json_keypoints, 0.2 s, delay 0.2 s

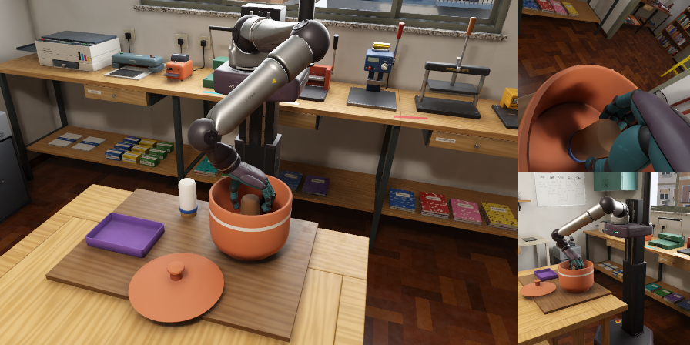R 504 135 142, -1 -1 -100, -46 89 0, 54, tips 15 12 124, 21 81 125, 4 82 125, -12 82 122, -28 84 110. Base. Camera 1334 357 717, -85 -21 -49, -26 97 4
{"arm": {"points": [504.5, 136.1, 262.0, 520.9, 102.4, 142.2, 486.8, 168.2, 141.9], "thumb": [14.9, 12.3, 124.3], "index": [20.8, 81.2, 125.4], "middle": [3.6, 81.6, 125.5], "ring": [-12.4, 81.7, 122.1], "little": [-27.9, 83.8, 109.6]}, "base": [0.0, 0.0, 0.000]}

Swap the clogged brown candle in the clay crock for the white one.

{"arm": {"points": [503.3, 138.1, 262.0, 484.1, 106.9, 142.0, 522.8, 169.8, 142.1], "thumb": [15.1, 12.6, 124.3], "index": [20.5, 80.9, 125.4], "middle": [3.6, 81.4, 125.5], "ring": [-12.4, 81.9, 122.1]}, "base": [0.0, -0.1, 0.000]}
